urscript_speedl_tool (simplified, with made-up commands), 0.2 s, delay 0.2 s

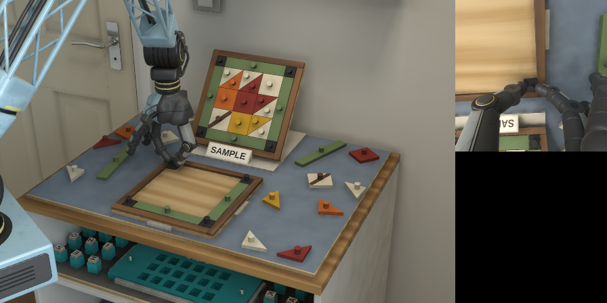R -151 812 1522, 1 100 1, -83 0 55, 13, tips 0 -19 176, 30 108 169, 0 17 178, -30 108 169. Base. Camera 864, -1 47 88, 100 2 0

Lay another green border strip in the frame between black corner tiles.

speedl(in_tool([0.005, 0.016, -0.064, 0.00, 0.00, 0.00]), a=5)
rq_move(220)
set_thumb([0.000, 0.000, 0.000])
set_index([0.000, 0.045, -0.030])
set_middle([0.000, 0.000, 0.000])
set_ring([0.000, 0.048, -0.033])
set_base([0.000, 0.000, 0.00])
